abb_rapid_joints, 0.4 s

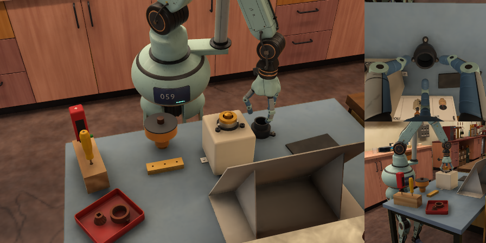R joints -47 28 119 -14 28 -12, 265 315 93, 0 0 -100, 32 95 0, 67, tips 0 -42 146, 36 21 146, -36 21 146. Torso joints 261. Base. Camera 1325 11 886, -79 2 -61, 4 100 -3
MoveAbsJ [-47.4,28.0,118.9,-14.2,28.0,-11.5], vmax, fine, tool0;
g_MoveTo 67.3;
Set_thumb [0.0,-41.8,146.4];
Set_index [35.6,20.8,146.1];
Set_middle [-36.4,20.9,146.5];
Set_torso [260.8];
Set_base [0.0,0.0,0.0];

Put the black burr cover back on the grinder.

MoveAbsJ [-47.2,29.3,118.9,-14.6,26.8,-10.6], vmax, fine, tool0;
g_MoveTo 67.7;
Set_thumb [0.0,-42.1,146.5];
Set_index [36.0,21.2,146.1];
Set_middle [-36.0,20.9,146.5];
Set_base [-0.2,-0.1,0.0];
